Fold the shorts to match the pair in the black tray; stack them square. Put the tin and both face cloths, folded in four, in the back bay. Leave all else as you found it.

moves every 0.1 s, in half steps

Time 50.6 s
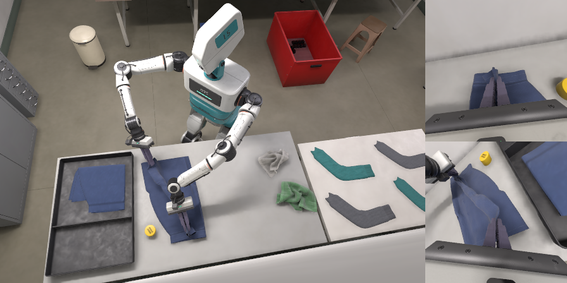C563 R433840382530580447418550529004e393769487 L487847295526570434404511474006e530774376

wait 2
R499502504 L500500497498502499500
R498508506500500497500 L500502497498504499500
R496514507 L500504497500506500500
R495518509498502499500 L498504496500508500500
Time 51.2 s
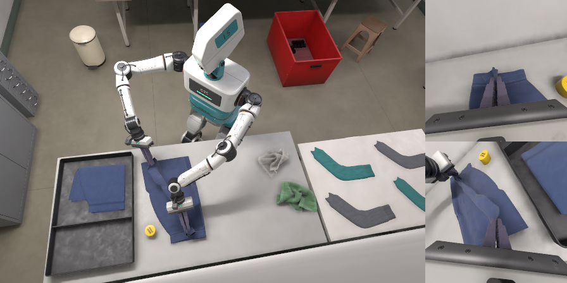C563 R432842382531579447419551529004e393771489 L487847295524570433403511476006e531774376

R497520510498502499500 L498504496498508499500
R497522510500502497500 L501502496498506499514
R499524507 L498500496
R499522507 L497498495498502499520
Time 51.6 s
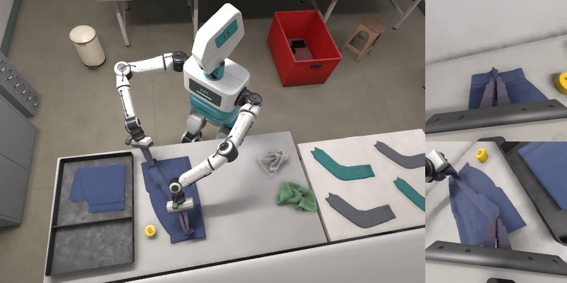C563 R432847384531578445420553529004e393773491 L486848294521570432403511481006e532774375

R499514504 L494500495498504499500
L490502497499508502511
L487500500500510503500
L488498498500508503503
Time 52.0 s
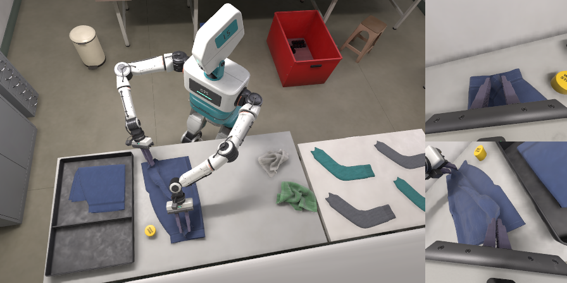C563 R432849385531578446420552530004e393774491 L484848293518570431402510485032e533773375

L488500498500506500500
L490500500500506500500
hold
hold
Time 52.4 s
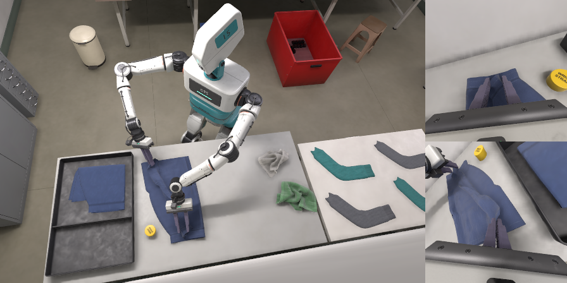C563 R432849384531578446420552529004e393774490 L482848293515570430401510489035e533773374

hold
hold
R500500500498500499500 L501504506500504503500
L500506510502508504500
L499510514502514507500
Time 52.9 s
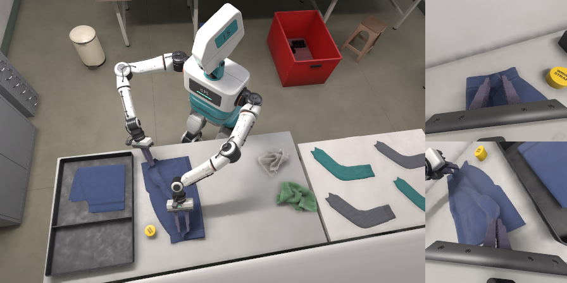C563 R432849384532578445420553529004e392774491 L482849294512570430401509492035e536772373

L495512519502520507500
L496510515504520508500
L491506508504520508500
L484504500501518506500
